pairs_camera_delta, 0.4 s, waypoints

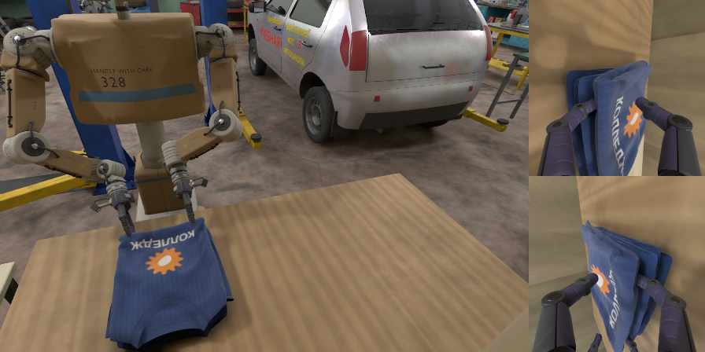R -418 185 919, 41 86 -29, -19 39 90, 52, tips 0 -36 146, 0 33 146. L -237 153 969, 33 89 -32, 19 -40 -90, 54, tips 0 36 146, 0 -34 146. Base. Camera 1574, 2 -81 -59

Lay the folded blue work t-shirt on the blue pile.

R: position x=-3 y=-8 z=+6 rotation rx=+1.1 ry=-0.1 rz=+0.1 grip=+8 thumb thumb_x=+0 thumb_y=-1 thumb_z=+0 index index_x=+0 index_y=+7 index_z=+0 | L: position x=-3 y=-7 z=+7 rotation rx=+1.2 ry=-0.1 rz=+0.2 grip=+15 thumb thumb_x=+0 thumb_y=+1 thumb_z=+0 index index_x=+0 index_y=-14 index_z=+0 | base forward=+0 left=+0 turn_left=+0.0
